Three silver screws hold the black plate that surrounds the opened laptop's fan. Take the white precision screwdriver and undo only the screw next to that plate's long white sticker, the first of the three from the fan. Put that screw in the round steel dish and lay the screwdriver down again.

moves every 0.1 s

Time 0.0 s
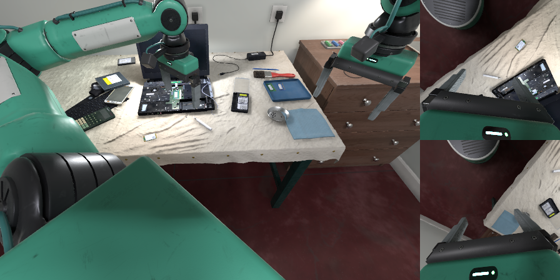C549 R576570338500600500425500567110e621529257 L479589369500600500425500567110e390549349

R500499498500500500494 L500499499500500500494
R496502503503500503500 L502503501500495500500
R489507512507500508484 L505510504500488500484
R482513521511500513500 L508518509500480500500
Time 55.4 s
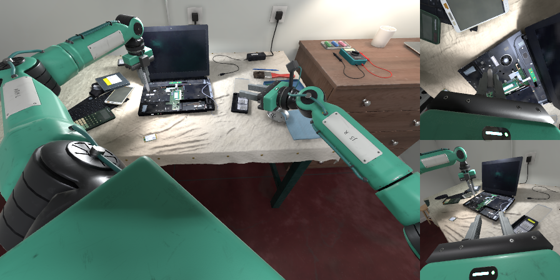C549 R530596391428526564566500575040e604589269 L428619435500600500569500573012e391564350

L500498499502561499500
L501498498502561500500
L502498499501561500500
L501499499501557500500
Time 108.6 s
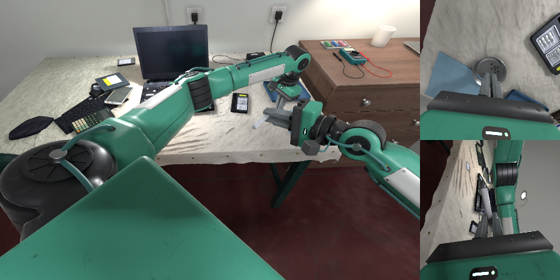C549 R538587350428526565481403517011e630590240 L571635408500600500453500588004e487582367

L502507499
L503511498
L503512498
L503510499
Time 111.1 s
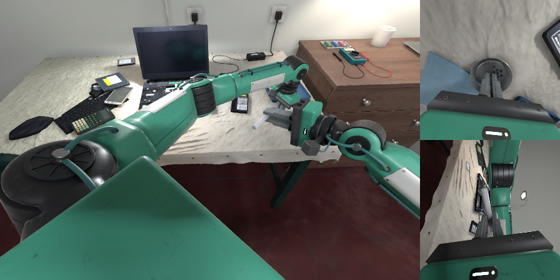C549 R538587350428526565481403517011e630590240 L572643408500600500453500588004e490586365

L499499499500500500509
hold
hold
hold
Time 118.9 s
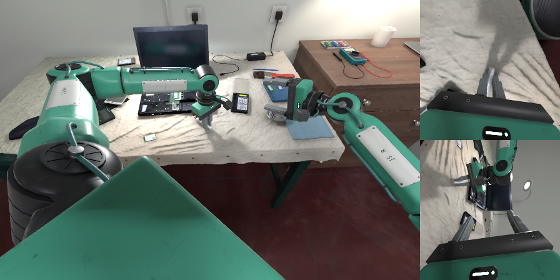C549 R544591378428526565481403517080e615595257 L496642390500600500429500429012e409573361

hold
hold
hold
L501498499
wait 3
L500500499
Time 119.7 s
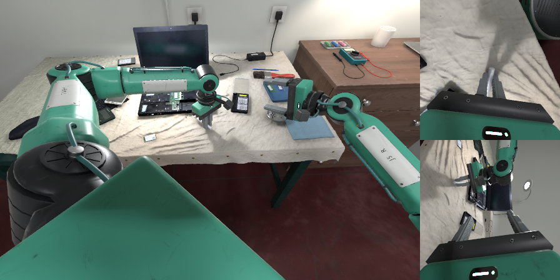C549 R544591378428526565481403517080e615595257 L496642390500600500429500430012e409573361

L500501499
L500503499501500499500
L500503499
L499502499500500500500
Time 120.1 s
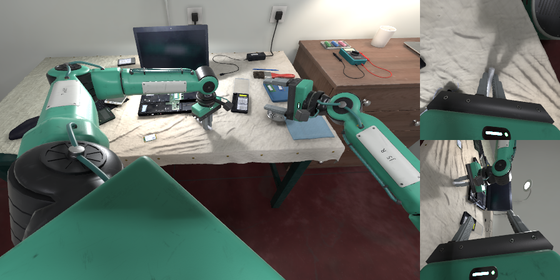C549 R544591378428526565481403517080e615595257 L496643390501600501429501430012e409574361

L499502499
L500502498
L500502498
L500499499
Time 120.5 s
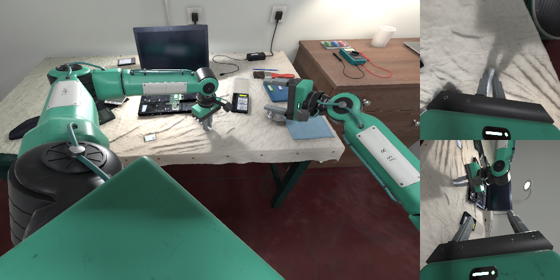C549 R544591378428526565481403517080e615595257 L496644390500600501429501430012e409574361

hold
hold
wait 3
L500498498
L500498498500500500521
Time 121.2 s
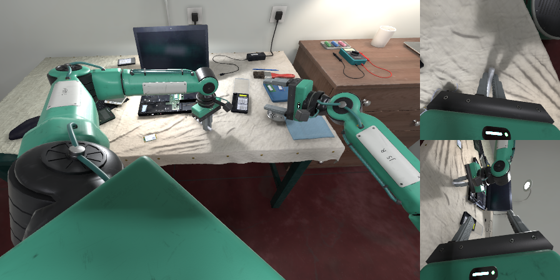C549 R544591378428526565481403517080e615595257 L496644390501600500429501430012e409574361

hold
hold
hold
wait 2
L500487499
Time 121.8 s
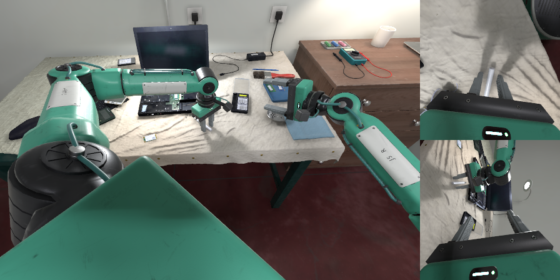C549 R544591378428526565481403517080e615595257 L496644390501600500429500430033e409574361

L500474499500500500518
L500462499
L500456499500500500527
L500452498
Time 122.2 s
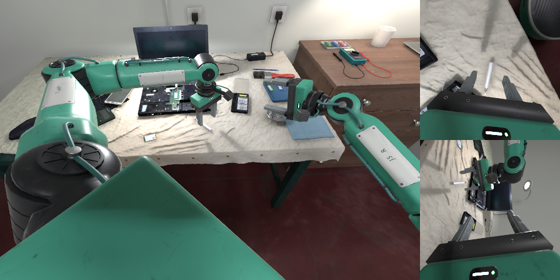C549 R544591378428526565481403517080e615595257 L496630390501600500429501429071e408570361

L500453498500500500509
L500463499
L499477499
L499488499
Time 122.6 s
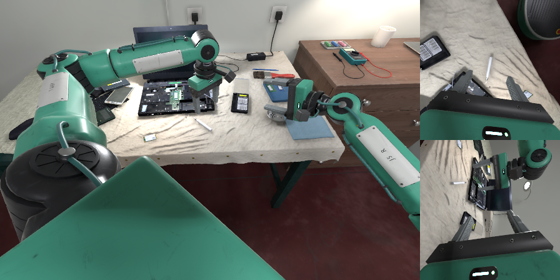C549 R544591378428526565481403517080e615595257 L496615390501600500429501429080e408567361

L500495498
hold
hold
L500499499
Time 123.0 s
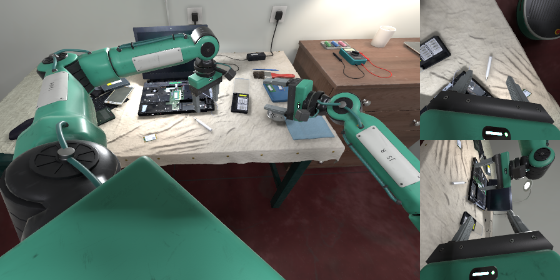C549 R544591378428526565481403517080e615595257 L496614390501600500429501429080e408567361

hold
hold
hold
hold
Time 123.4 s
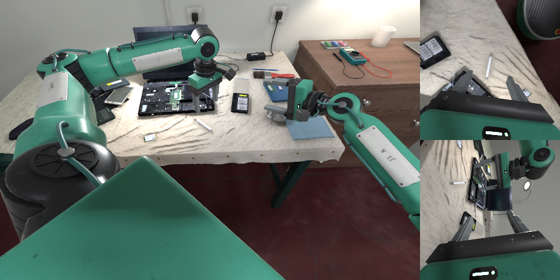C549 R544591378428526565481403517080e615595257 L496614390501600500429501429080e408567361

hold
hold
hold
hold
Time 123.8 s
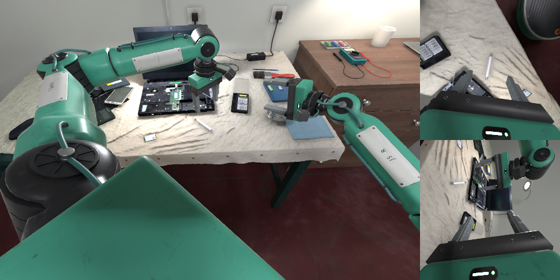C549 R544591378428526565481403517080e615595257 L496614390501600500429501429080e408567361

done
